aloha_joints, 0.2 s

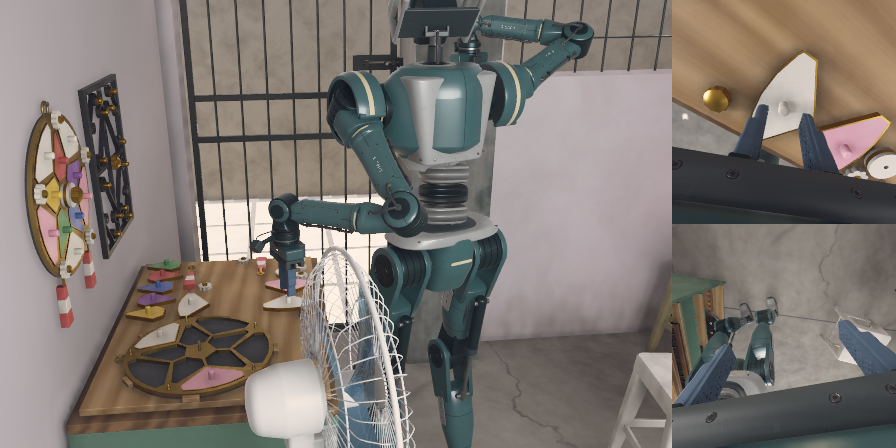R joints -2 113 33 128 -54 97 -132, 285 -304 455, 0 0 -100, 0 -100 0, 110. L joints -55 -4 48 134 -145 89 54, 38 408 65, -1 1 -100, 100 1 -1, 34. Torso joints 491. Base. Camera -1290 934 753, 84 -42 -34, -45 -89 -1
[-0.962, -0.069, 0.838, 2.330, -2.526, 1.546, 0.950, 0.31, -0.044, 1.965, 0.567, 2.234, -0.941, 1.697, -2.312, 1.00, 0.491, 0.000, 0.000, 0.000]

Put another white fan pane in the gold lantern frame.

[-0.960, -0.070, 0.834, 2.321, -2.531, 1.539, 0.947, 0.31, -0.044, 1.965, 0.568, 2.234, -0.940, 1.696, -2.312, 1.00, 0.491, 0.000, 0.000, 0.000]
